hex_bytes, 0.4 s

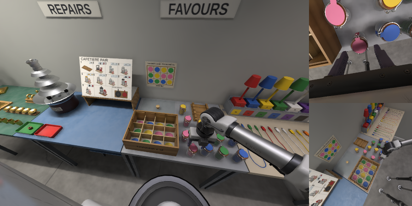R 219 528 254, 0 100 0, 99 0 -14, 64. Base. Camera 1413, 0 67 74, 100 0 0

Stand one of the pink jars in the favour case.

8057D29AE8027FF82A6B6800800800
